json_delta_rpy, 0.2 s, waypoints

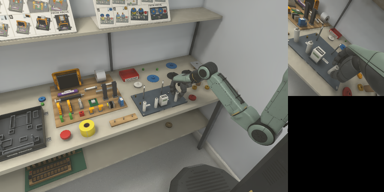R 451 195 69, 1 1 -100, 92 39 1, 22, tips 20 36 149, 31 77 150, 8 76 150, -13 50 76. Base. Camera -263 606 747, 72 -21 -67, -23 -97 6

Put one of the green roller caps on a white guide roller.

{"arm": {"position": {"x": 0.0, "y": 0.0, "z": 0.1}, "grip": 0.18, "thumb": {"thumb_x": -0.4, "thumb_y": 1.0, "thumb_z": 0.0}, "index": {"index_x": -0.1, "index_y": -0.1, "index_z": 0.0}, "middle": {"middle_x": 0.0, "middle_y": -0.3, "middle_z": 0.0}, "ring": {"ring_x": 0.0, "ring_y": -1.0, "ring_z": 4.0}}}
